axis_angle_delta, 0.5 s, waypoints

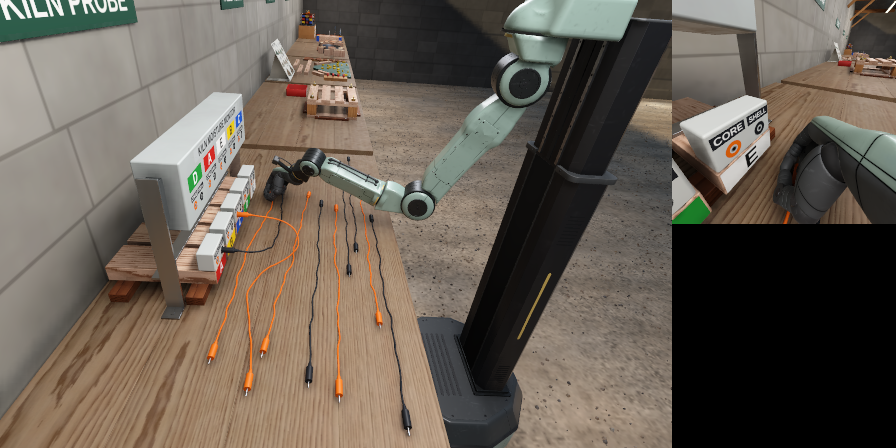R 746 -200 -1, 54 12 -84, 22 -98 0, 0, tips 22 47 128, 25 62 130, 8 53 82, -13 50 73. Base. Camera 535 939 622, -3 -85 -53, -100 0 6

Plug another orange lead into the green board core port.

position: -0.3 0.0 0.0; rotation: -0.02 -0.03 1.00 1.8; gripper: 0.0; thumb: 0.3 2.0 -1.2; index: 0.4 -1.9 -1.3; middle: 0.0 0.1 -0.5; ring: 0.0 0.2 -0.4
base: 0.0 0.0 0.0
